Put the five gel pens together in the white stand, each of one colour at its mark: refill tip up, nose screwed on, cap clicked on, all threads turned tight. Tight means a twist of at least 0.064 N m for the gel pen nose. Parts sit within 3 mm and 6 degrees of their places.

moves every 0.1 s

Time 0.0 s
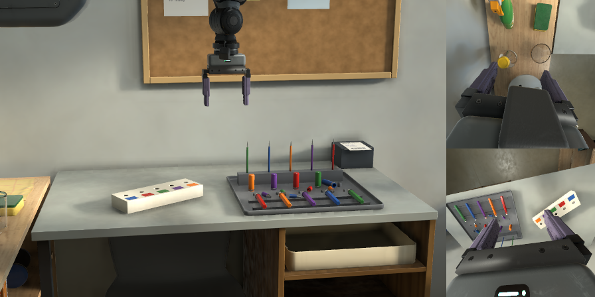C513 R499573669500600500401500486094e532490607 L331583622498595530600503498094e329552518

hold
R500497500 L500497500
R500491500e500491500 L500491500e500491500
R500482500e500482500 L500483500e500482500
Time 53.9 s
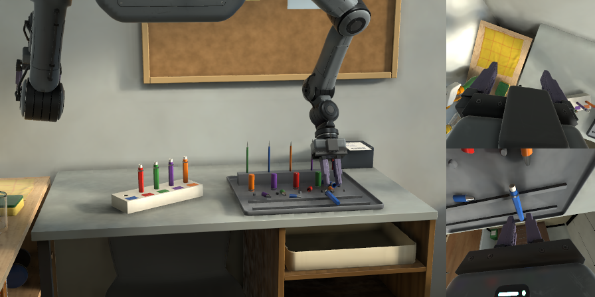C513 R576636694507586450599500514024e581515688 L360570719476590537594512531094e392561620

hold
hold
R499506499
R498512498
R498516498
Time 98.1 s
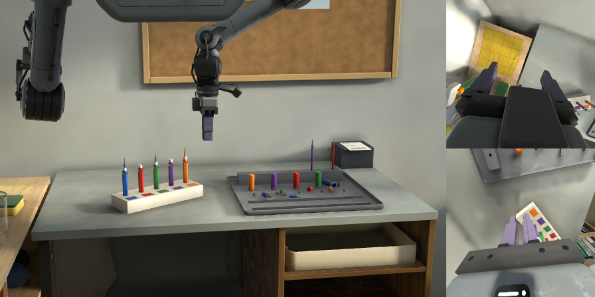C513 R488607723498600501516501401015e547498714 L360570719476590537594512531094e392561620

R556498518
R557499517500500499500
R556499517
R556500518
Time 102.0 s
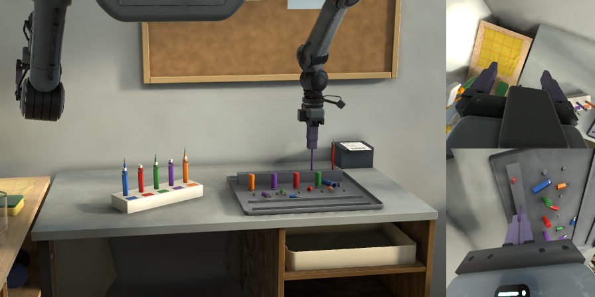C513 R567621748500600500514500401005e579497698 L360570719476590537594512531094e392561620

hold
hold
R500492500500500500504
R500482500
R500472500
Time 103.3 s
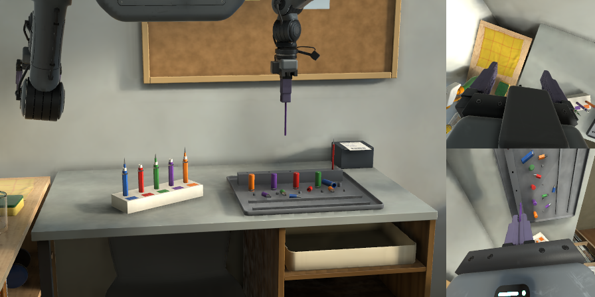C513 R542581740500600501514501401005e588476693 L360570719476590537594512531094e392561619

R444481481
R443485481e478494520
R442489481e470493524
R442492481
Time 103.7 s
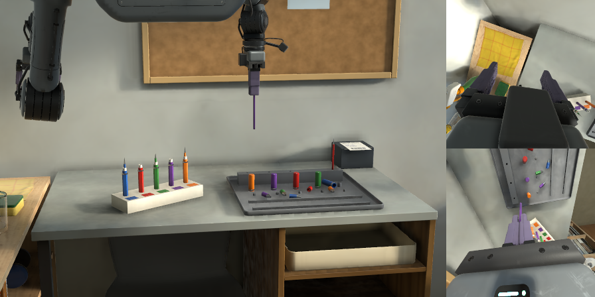C513 R517575731500600500515500401005e578474702 L360570719476590537594512531094e392561620

R442494481
R442498481
R441501480
R441504481e450506521
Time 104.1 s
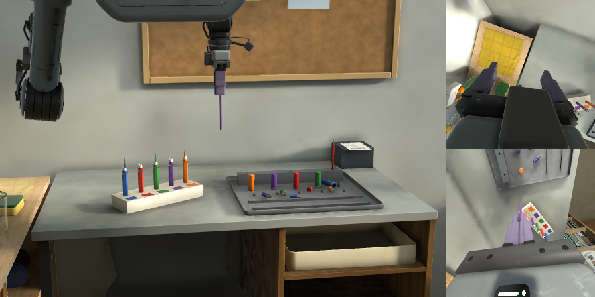C513 R491574723500600500515500401005e560476712 L360570719476590537594512531094e392561620

R442507481e447506519
R445510482
R448514483
R456517485
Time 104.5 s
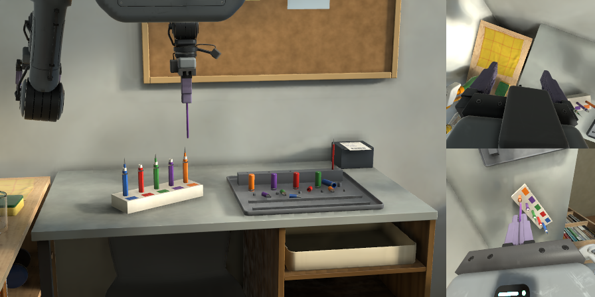C513 R468580715500600500515500401005e537480718 L360570719476590537594513531094e392561620

R465520488500499500500
R475521492
R483520495
R491517497
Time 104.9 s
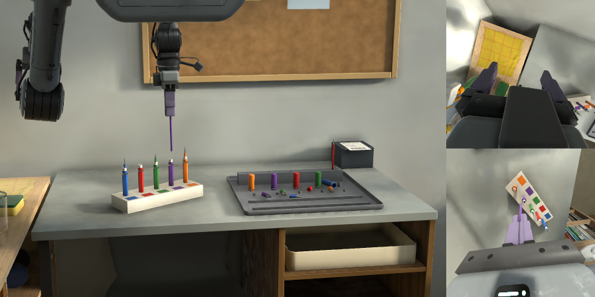C513 R458588711500600500516500401005e524487718 L360570719476590537594512531094e392561620

R496513499e494505499
hold
R500501501
hold
hold
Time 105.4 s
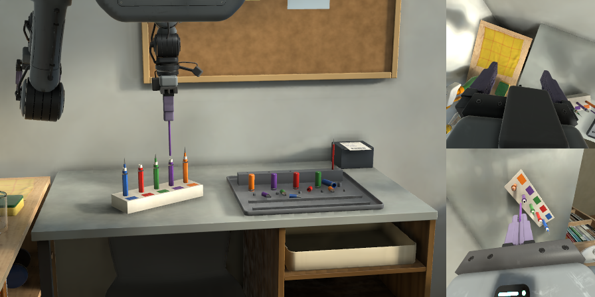C513 R457591711500600500516500401005e522489718 L360570719476590537594512531094e392561620

hold
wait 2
R501501495
R502501491501500501500
R503502492
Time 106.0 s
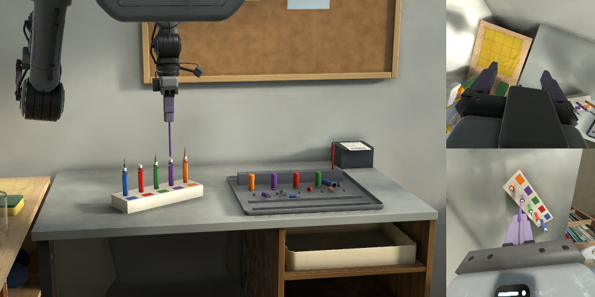C513 R458591709499600501516501401005e523489718 L360570719476590537594512531094e392561620

R502503495
R500504498
R500504499
R500505500
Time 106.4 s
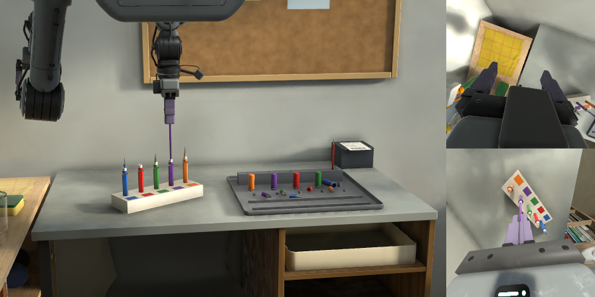C513 R458593708499600501516501401005e523490718 L360570719476590537594512531094e392561620

R500505500
R500503500
R500501500
hold
hold
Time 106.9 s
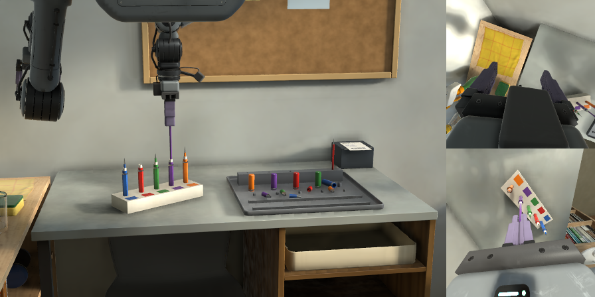C513 R458594708499600501516501401005e523491718 L360570719476590537594512531094e392561620

R500507500
R500515500
R500524500
R500532500
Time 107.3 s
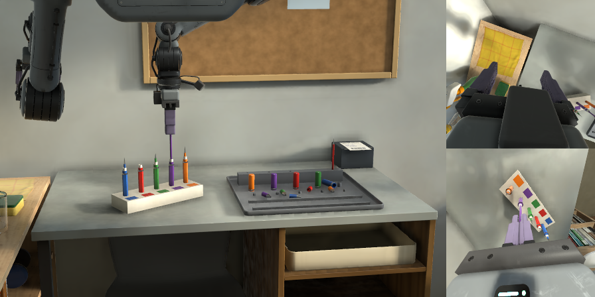C513 R458602708499600501516501401005e522495717 L360570719476590537594512531094e392561620

R499536500
R500536500e493519494
R501530500e494515495
R500522500
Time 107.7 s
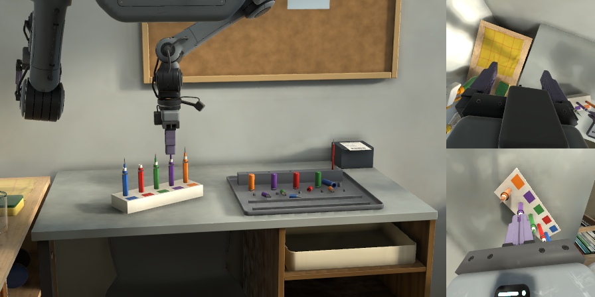C513 R458616708499600501516501401005e519504714 L360570719476590537594512531094e392561620

R500513500
R500507500
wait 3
R500500500500500500510
hold
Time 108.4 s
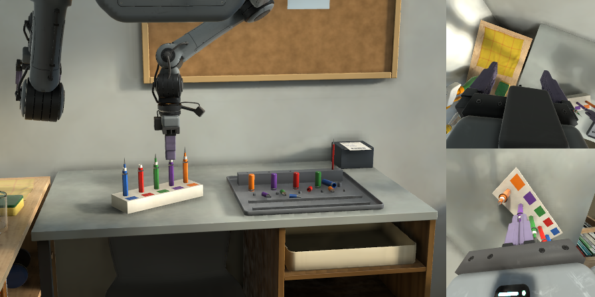C513 R458619708499600501516501401005e518506713 L360570719476590537594512531094e392561620

hold
hold
hold
hold
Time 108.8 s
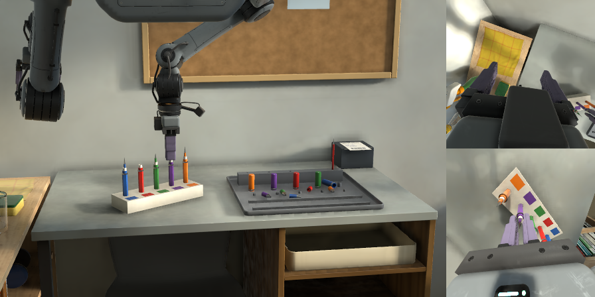C513 R458619708499600501516501401015e518506713 L360570719476590537594512531094e392561620

hold
hold
hold
hold
R500492500
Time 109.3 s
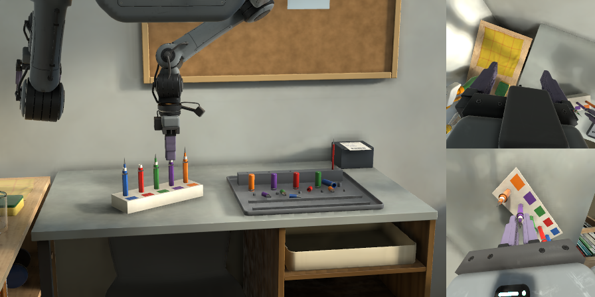C513 R458619708499600501516501401015e518506713 L360570719476590537594512531094e392561620

R501483500
R505477502
R512476504
R527483509e528483506
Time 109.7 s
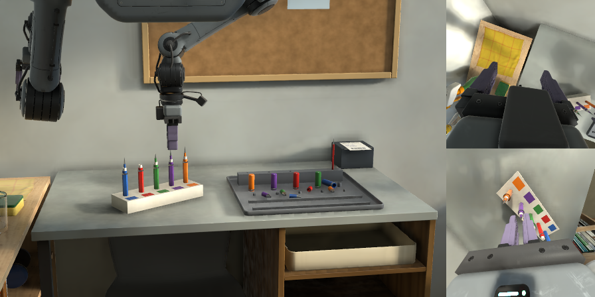C513 R459612709499600501516501401015e523501715 L360570719476590537594512531094e392561620

R543491514e540484504
R553496517e548486500
R556497519e550488496
R557498519e549487493
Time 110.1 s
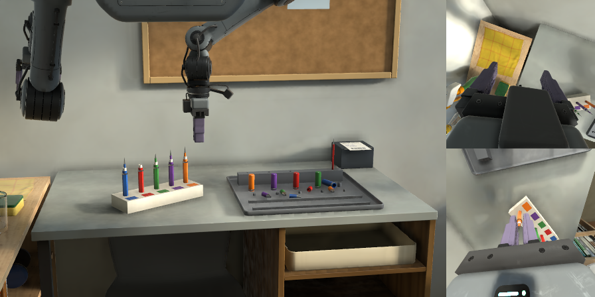C513 R482607716499600501516501401015e542495716 L360570719476590537594512531094e392561620

R557499518e548487490
R557499519e545489487
R557499519e542489485
R556499519500501500500e543496480
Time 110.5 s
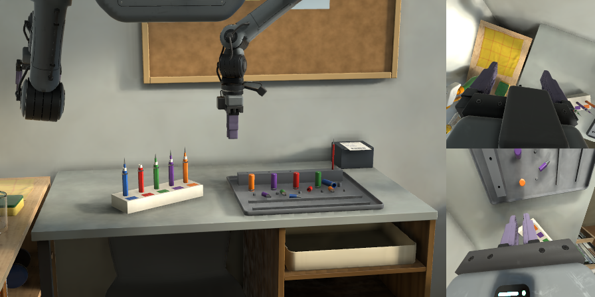C513 R507607725499600501516501401015e562489710 L360570719476590537594512531094e392561620

R557500519e540500478
R558501518
R557501519e530499479
R556501519e527500479
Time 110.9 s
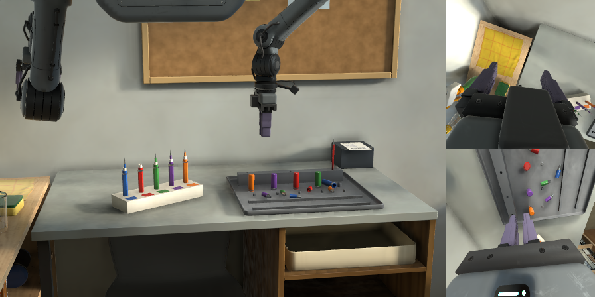C513 R532607733499600501515501401015e579489701 L360570719476590537594512531094e392561620

R557501518e521499483
R557501519
R556501519500501499500
R554502517
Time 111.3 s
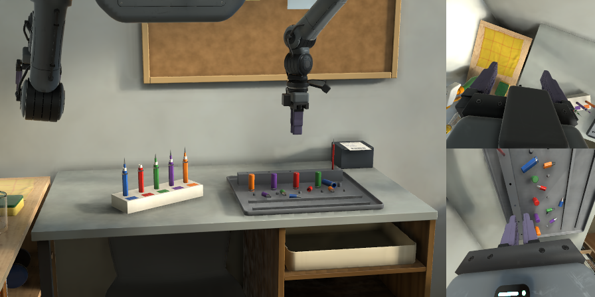C513 R557607741500600500514500401015e586488694 L360570719476590537594512531094e392561620

R550503516
R545503515
R538502513
R530502511
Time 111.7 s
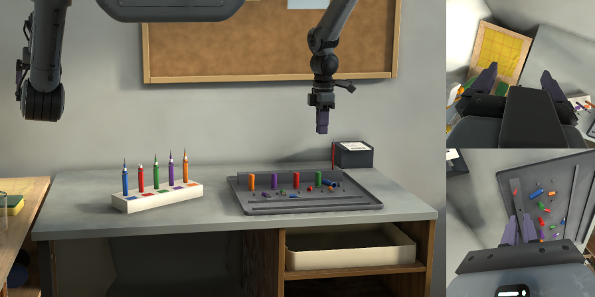C513 R577609748500600500514500401015e587489693 L360570719476590537594512531094e392561620

R524503508
R517503506
R511503504
R505502502
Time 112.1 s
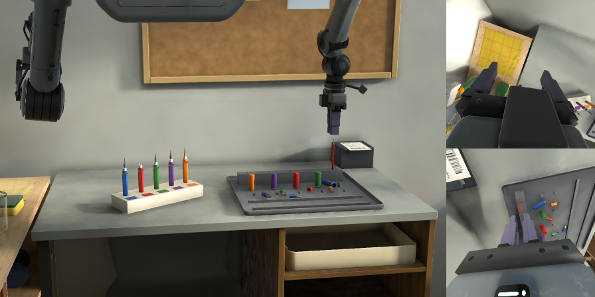C513 R585610751500600500514500401015e586491694 L360570719476590537594512531094e392561620

hold
hold
hold
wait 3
R499506500
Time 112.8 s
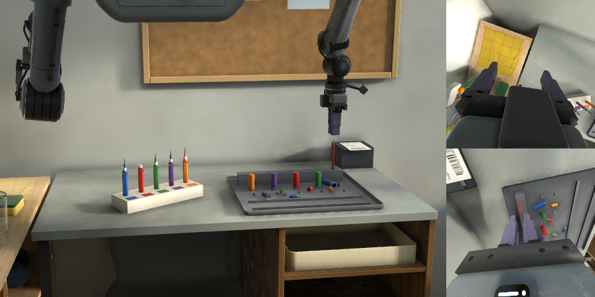C513 R585610751500600500514500401015e586491694 L360570719476590537594512531094e392561620

R499513499
R499518499
R499519500
R499516500
